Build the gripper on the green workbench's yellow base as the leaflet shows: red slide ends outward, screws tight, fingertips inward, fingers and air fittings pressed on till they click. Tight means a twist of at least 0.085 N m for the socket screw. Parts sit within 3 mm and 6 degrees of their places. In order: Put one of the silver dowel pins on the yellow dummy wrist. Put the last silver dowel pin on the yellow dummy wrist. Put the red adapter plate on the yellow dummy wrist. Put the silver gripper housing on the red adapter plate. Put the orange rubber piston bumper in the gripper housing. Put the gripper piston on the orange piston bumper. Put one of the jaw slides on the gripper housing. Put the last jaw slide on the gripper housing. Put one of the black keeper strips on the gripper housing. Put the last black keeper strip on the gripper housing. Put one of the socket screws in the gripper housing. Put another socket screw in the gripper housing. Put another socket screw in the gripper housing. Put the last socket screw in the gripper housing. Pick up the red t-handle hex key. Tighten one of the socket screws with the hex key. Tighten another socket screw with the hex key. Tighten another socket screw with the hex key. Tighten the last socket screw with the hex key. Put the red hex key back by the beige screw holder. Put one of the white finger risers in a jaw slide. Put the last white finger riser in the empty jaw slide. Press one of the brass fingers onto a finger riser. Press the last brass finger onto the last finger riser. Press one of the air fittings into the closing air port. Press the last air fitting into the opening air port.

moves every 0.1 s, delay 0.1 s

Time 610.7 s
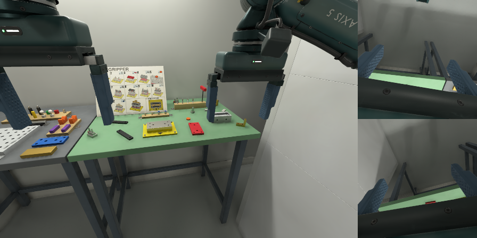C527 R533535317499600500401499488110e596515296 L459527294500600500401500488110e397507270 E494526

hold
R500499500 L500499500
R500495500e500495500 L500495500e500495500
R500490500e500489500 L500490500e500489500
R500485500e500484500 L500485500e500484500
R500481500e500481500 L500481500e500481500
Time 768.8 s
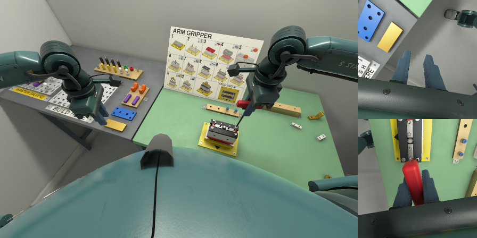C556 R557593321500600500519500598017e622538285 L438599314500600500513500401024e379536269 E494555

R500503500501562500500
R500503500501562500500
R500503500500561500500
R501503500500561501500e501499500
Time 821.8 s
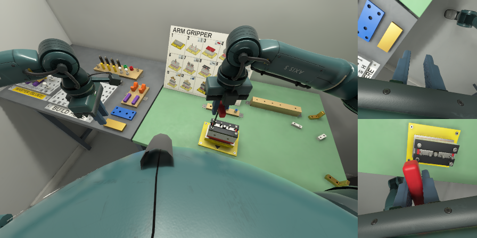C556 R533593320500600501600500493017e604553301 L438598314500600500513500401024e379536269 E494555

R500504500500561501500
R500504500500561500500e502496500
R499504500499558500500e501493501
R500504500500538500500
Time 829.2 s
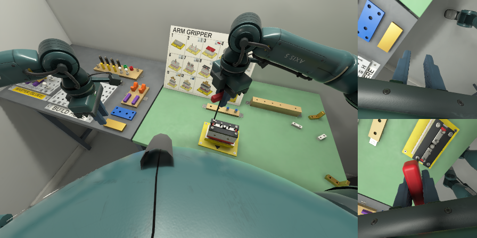C556 R536590328500600501554501416017e604550302 L438598314500600500513500401024e379536269 E494555

R500500500500439500500
R500500500500439500500
R500499500501439500500
R501499501501440500500
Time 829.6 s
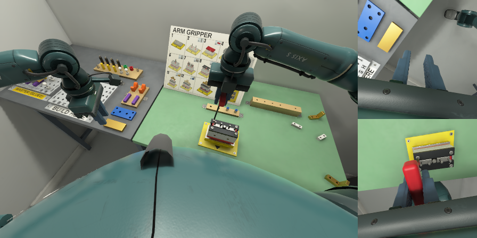C556 R536590328500600501597500477017e605549302 L438598314500600500513500401024e379536269 E494555

R501500501500440500500
R500500500500440500500
R499500500500439500500
R500500500500438500500
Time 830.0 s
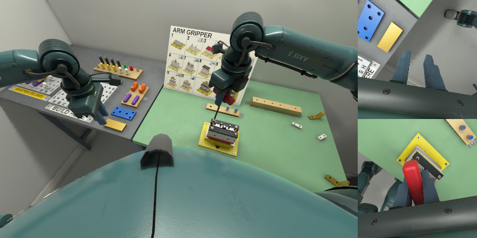C556 R536590328499600501580500559017e605548302 L438598314500600500513500401024e379536269 E494555

R500500500500439500500e501496500
R500500500500439500500
R500499500500439500500
R500499499500439500500
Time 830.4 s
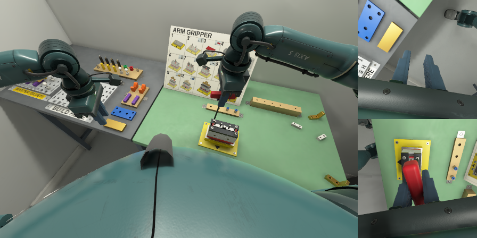C556 R536590328499600501505499600017e605547302 L438598314500600500513500401024e379536269 E494555

R500500499500439500500
R500500500500439500500
R500500500500440500500
R500499500501440500500
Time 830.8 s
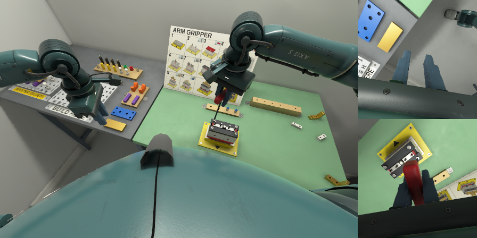C556 R536590328499600500419499558017e605547302 L438598314500600500513500401024e379536269 E494555

R500500500501439500500e499496501
R500500500500439500500
R500499500500439500500
R500499500500443500500
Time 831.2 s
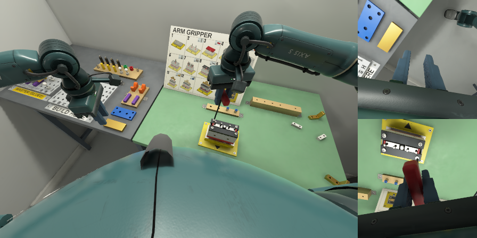C556 R536589328500600500403500475017e605545302 L438598314500600500513500401024e379536269 E494555

R500500500500464500500
R500500500500486500500
hold
hold
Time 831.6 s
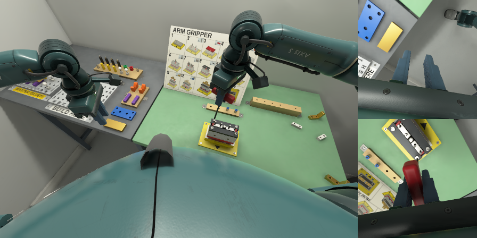C556 R536589328500600500430500428017e605545302 L438598314500600500513500401024e379536269 E494555

R500504500500500500500
R501508499500499500500
R501510500
R500508500501504500500
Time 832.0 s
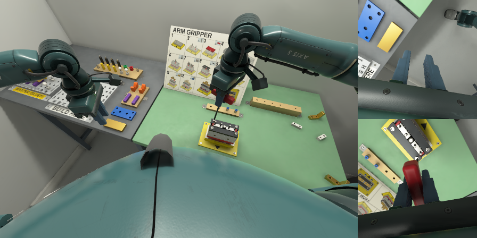C556 R536591328500600500431500428017e605546302 L438598314500600500513500401024e379536269 E494555

R499505500500525500500
R499504500500547500500
R500504500500559500500e500500500
R500504500500561500500
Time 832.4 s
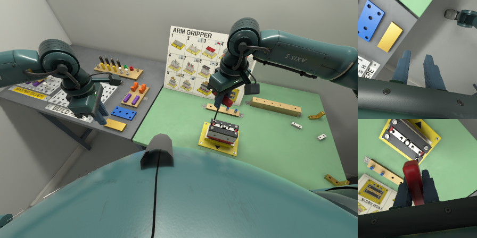C556 R536592328500600500411500455017e605547302 L438598314500600500513500401024e379536269 E494555

R500504500500561501500
R500504500500561501500
R500504500500562500500
R500504500500562500500
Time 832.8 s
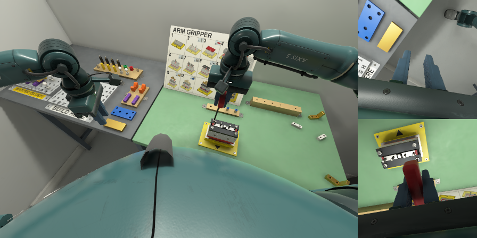C556 R536592328500600501404500529017e605547302 L438598314500600500513500401024e379536269 E494555

R500504500500562500500
R500504500500562500500
R500504500500562500500
R500504500500562500500
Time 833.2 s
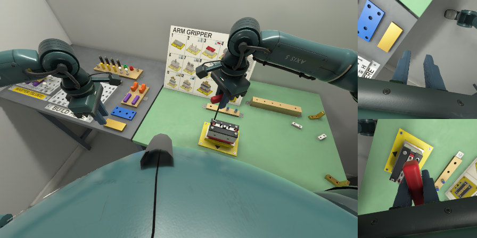C556 R536592328500600501472499596017e605549302 L438598314500600500513500401024e379536269 E494555

R500504500500561501500
R500504500500562501500e500503499
R500504500500561500500e500500500
R500504500500562500500e499502500
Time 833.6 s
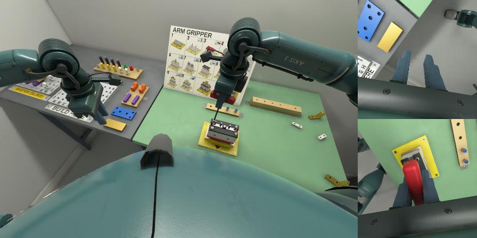C556 R536592328500600501556499583017e605550302 L438598314500600500513500401024e379536269 E494555

R500504500500562500500
R500504500500562501500
R500504500500561501500
R500504500500561500500
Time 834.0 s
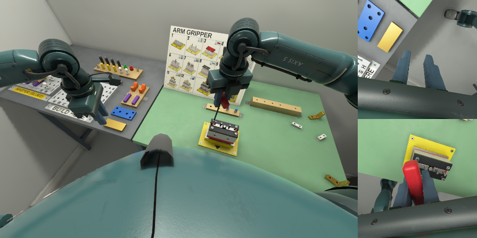C556 R536592328501600501598499520017e604551302 L438598314500600500513500401024e379536269 E494555

R500504500500562500500
R500504500500562500500
R500504500500561501500
R500504500500558501500
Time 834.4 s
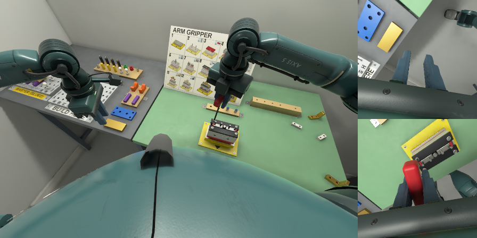C556 R536592328501600501578500437017e604553302 L438598314500600500513500401024e379536269 E494555

R500504500500538500500
R500504500500515500500
Re501497500
R500504500
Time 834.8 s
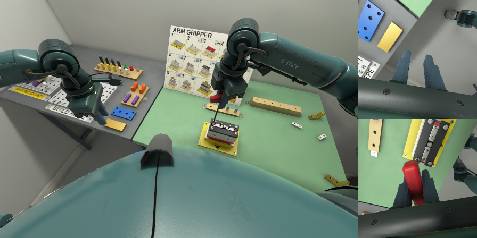C556 R536592328501600501523501403017e603555301 L438598314500600500513500401024e379536269 E494555

hold
hold
R500499500500499500500
R500494500500494500500
R500492500500475500500
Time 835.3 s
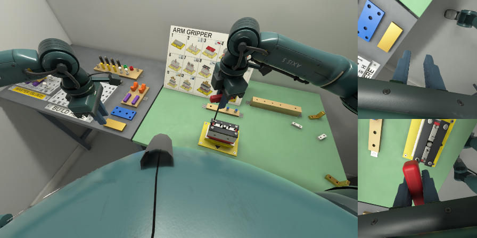C556 R536592328501600501523501403017e604553302 L438598314500600500513500401024e379536269 E494555

R500494500500455500500
R500498501500444500500
R499499501500440500500
R499500500500439500500
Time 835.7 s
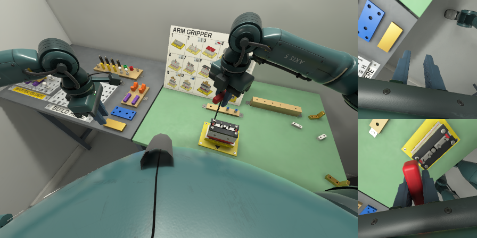C556 R536590328501600501563500422017e604552302 L438598314500600500513500401024e379536269 E494555

R500500500500439500500
R500500500500439500500
R500499500500439500500
R500499500500440500500
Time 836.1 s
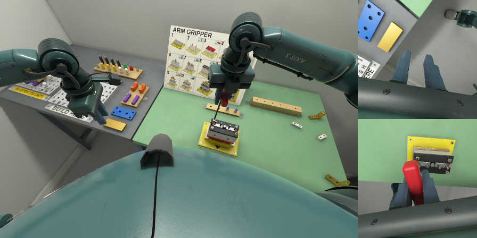C556 R536590328500600501600500499017e604551302 L438598314500600500513500401024e379536269 E494555

R500500500500440500500
R500500500500440500500
R500500500500439500500
R500500500500439500500
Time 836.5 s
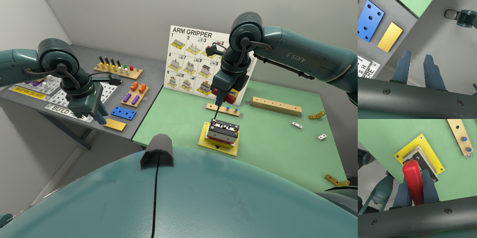C556 R536590328500600501556499583017e605550302 L438598314500600500513500401024e379536269 E494555

R500500500500439500500
R500499500500439500500e500493501
R500499500500439500500
R500499499500440500500
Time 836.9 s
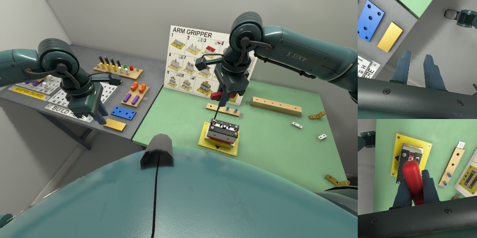C556 R536590328499600501471499596017e605548302 L438598314500600500513500401024e379536269 E494555

R500500499500440500500
R500500500500439500500
R500500500500439500500
R500500500500439500500
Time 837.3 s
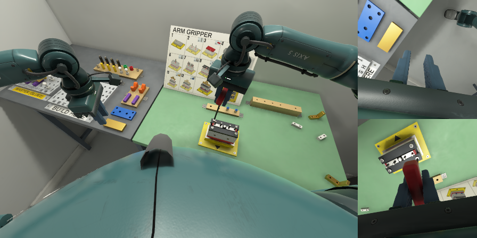C556 R536590328499600500408499540017e605547302 L438598314500600500513500401024e379536269 E494555

R500500500500439500500
R501499500500439499500
R500499500500443499500
R500500500500464500500
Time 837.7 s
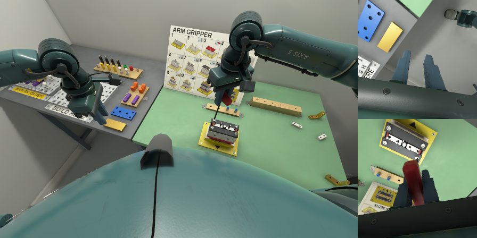C556 R536589328500600500411500454017e605547302 L438598314500600500513500401024e379536269 E494555

R500500500500485500500
hold
hold
R500504500
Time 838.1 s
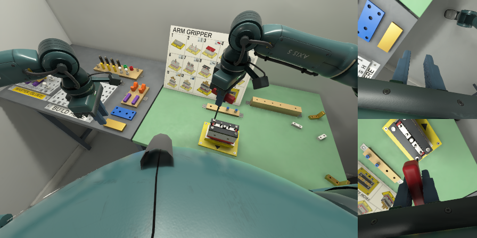C556 R536589328500600500431500428017e605546302 L438598314500600500513500401024e379536269 E494555

R500508500
R500510500
R500508500500504501500
R500505500500525501500
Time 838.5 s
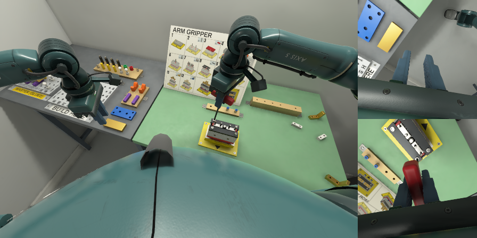C556 R536592328501600500431501428017e605547302 L438598314500600500513500401024e379536269 E494555

R500504500500547501500
R499504500500559500500e502501499
R499504500500561500500
R500504500500561501500
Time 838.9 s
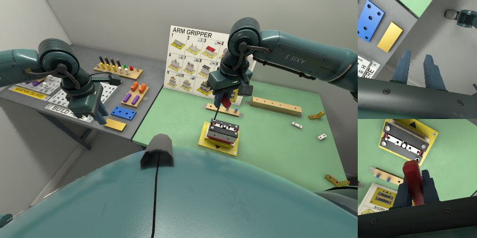C556 R536592328500600500403500475017e605548302 L438598314500600500513500401024e379536269 E494555

R500504500500562501500
R500504500500562501500
R499504500500562500500
R500504500500562501500
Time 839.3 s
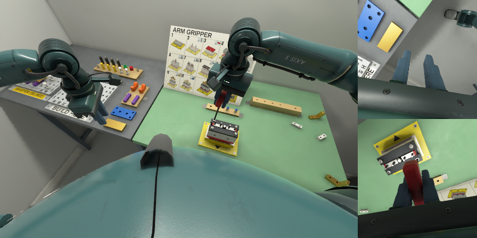C556 R536592328500600501419499559017e605549302 L438598314500600500513500401024e379536269 E494555

R500504501500562501500
R500504501500562501500
R499504500500561500500
R500504500500561500500e501502499
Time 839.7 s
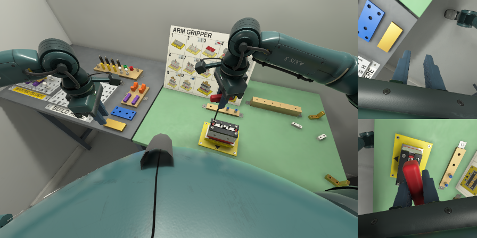C556 R536592328500600501483499599017e605551301 L438598314500600500513500401024e379536269 E494555

R500504500500561501500
R500504500500562501500
R500504500500562501500
R500504500500561501500
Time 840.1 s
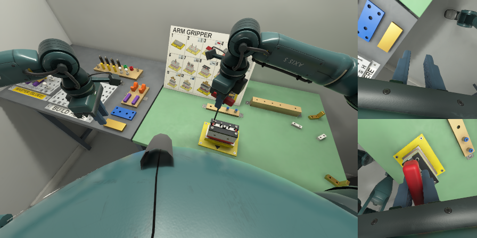C556 R536592328500600501565499576017e605552301 L438598314500600500513500401024e379536269 E494555

R500504500500562500500
R499505500499562500500
R499505500499561501500
R500505500500562501500
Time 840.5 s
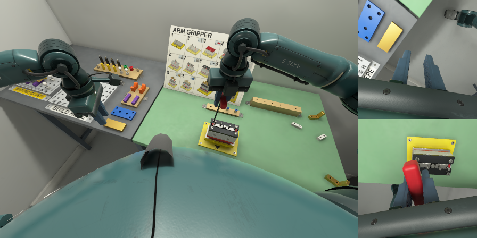C556 R536592328501600501599500487017e604554301 L438598314500600500513500401024e379536269 E494555

R500505500500561501500e501495500
R499505500500562500500e504492500
R499505500500558500500
R500505500500537501500
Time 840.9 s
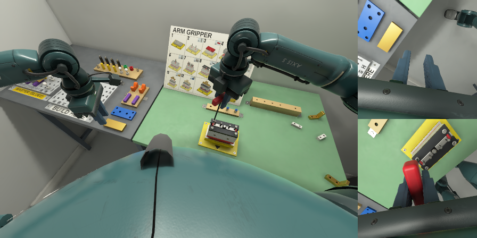C556 R536593328501600501553501415017e604553302 L438598314500600500513500401024e379536269 E494555

R500505500500515501500
hold
hold
R499499500499499500500
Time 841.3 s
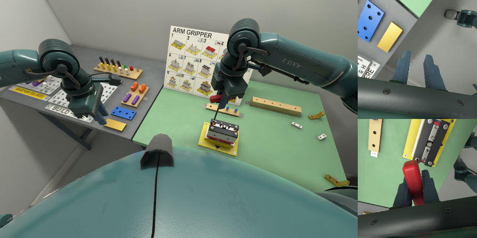C556 R536593328501600501523501403017e604553302 L438598314500600500513500401024e379536269 E494555

R500495500499494500500
R500493500500475501500
R500493500500455501500
R500497500500444500500
